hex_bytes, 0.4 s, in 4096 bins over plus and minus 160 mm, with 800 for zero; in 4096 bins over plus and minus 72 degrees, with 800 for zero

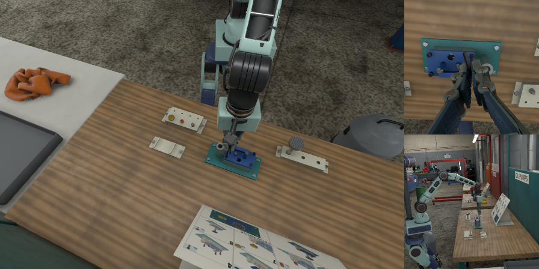R 87 534 289, 0 100 0, -100 0 6, 4. Base. Camera 681, 1 85 52, 100 -1 0

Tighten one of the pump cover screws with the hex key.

80380880E7FE7FF99EFFF800800800
